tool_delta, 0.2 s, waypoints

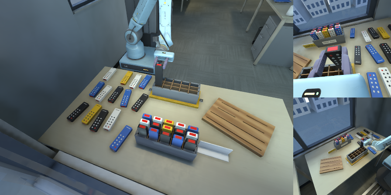R 27 407 580, -32 20 -92, -94 0 33, 39. Base. Camera 624, -4 75 66, 100 5 0

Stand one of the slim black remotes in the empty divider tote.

R431500514500499500463 B500500500
